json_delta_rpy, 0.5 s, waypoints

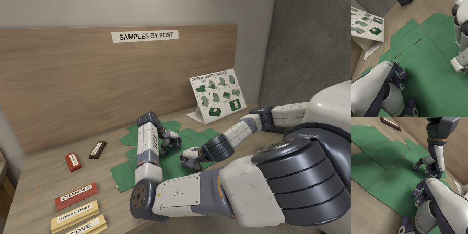R 435 154 1, 13 2 -99, 99 10 13, 30, tips 17 15 107, 16 77 108, 6 44 74, -10 41 66, -21 39 59. L 595 145 -3, 2 1 -100, -15 99 1, 25, tips 14 -19 106, 17 -74 106, 6 -44 72, -10 -41 64, -21 -39 57. Base. Camera -16 465 508, 78 -45 -43, -52 -86 -5

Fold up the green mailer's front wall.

{"right": {"position": {"x": 11.2, "y": 0.3, "z": 12.3}, "rotation": {"roll": 2.3, "pitch": -18.1, "yaw": -0.9}, "grip": 0.16, "thumb": {"thumb_x": 0.1, "thumb_y": 7.1, "thumb_z": -2.8}, "index": {"index_x": -0.5, "index_y": 0.2, "index_z": 0.0}, "middle": {"middle_x": 0.0, "middle_y": 0.0, "middle_z": 0.1}, "ring": {"ring_x": 0.0, "ring_y": 0.1, "ring_z": 0.0}, "little": {"little_x": 0.2, "little_y": 0.0, "little_z": 0.1}}, "left": {"position": {"x": -0.6, "y": 0.0, "z": -22.0}, "rotation": {"roll": -0.3, "pitch": 1.3, "yaw": -0.3}, "grip": 0.28, "thumb": {"thumb_x": 2.6, "thumb_y": 1.9, "thumb_z": 0.9}, "index": {"index_x": -0.1, "index_y": -1.4, "index_z": 1.9}, "middle": {"middle_x": 0.0, "middle_y": 0.0, "middle_z": 1.2}, "ring": {"ring_x": 0.0, "ring_y": 0.0, "ring_z": 1.4}, "little": {"little_x": 0.4, "little_y": 0.0, "little_z": 0.1}}, "base": {"forward": 0.0, "left": -0.1, "turn_left": 0.0}}
